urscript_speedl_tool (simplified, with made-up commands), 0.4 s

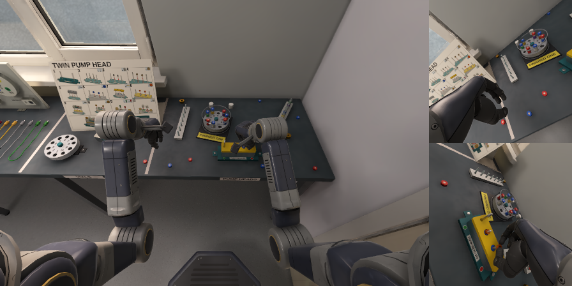R 121 563 436, 18 98 10, -49 0 87, 2, tips 17 34 107, 19 56 108, 7 45 66, -10 41 59, -21 40 53. L -206 502 393, 0 100 -1, 0 -1 -100, 14, tips 15 -32 125, 24 -61 126, 6 -62 126, -10 -40 66, -21 -39 59. Base. Head 0 52. Camera 636, 0 79 61, 100 0 0

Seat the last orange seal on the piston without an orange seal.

right: speedl(in_tool([0.001, 0.000, 0.005, 0.00, 0.00, 0.01]), a=5)
right: rq_move(255)
right: set_thumb([0.000, 0.000, 0.000])
right: set_index([0.000, 0.000, 0.000])
right: set_middle([0.000, 0.000, 0.000])
right: set_ring([0.000, 0.000, 0.000])
right: set_little([0.000, 0.000, 0.000])
left: speedl(in_tool([0.000, 0.000, 0.000, 0.00, 0.00, 0.00]), a=5)
left: rq_move(219)
left: set_thumb([0.000, 0.000, 0.000])
left: set_index([0.000, 0.000, 0.000])
left: set_middle([0.000, 0.000, 0.000])
left: set_ring([0.000, 0.000, 0.000])
left: set_little([0.000, 0.000, 0.000])
set_base([0.000, 0.000, 0.000])
set_head([0.00, 0.00])
